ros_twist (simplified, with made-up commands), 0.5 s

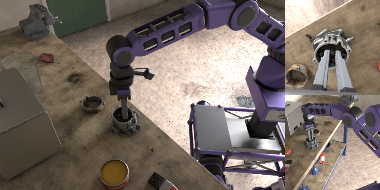R 603 291 966, 1 -1 -100, -22 97 -1, 13. Camera 490 824 1548, 7 -73 -68, -100 -10 0

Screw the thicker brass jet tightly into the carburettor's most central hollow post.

twist: {linear: {x: 0.001, y: 0.001, z: 0.001}, angular: {x: -0.01, y: 0.02, z: 2.04}}
gripper: {position: 0.013}
